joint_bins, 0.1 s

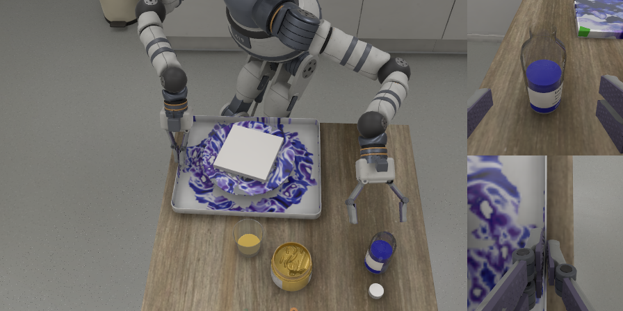R joints 119 -15 81 60 -93 -62 33, 491 202 33, 30 30 -90, 71 -71 0, 3. L joints 144 128 76 109 43 54 37, 279 730 107, 56 66 -50, 77 -64 0, 105. Torso joints 369. Camera 886 1008 1194, -35 -49 -80, -76 65 -6

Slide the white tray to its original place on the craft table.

128 128 128 127 128 128 127 87 128 128 128 128 128 128 128 222 128
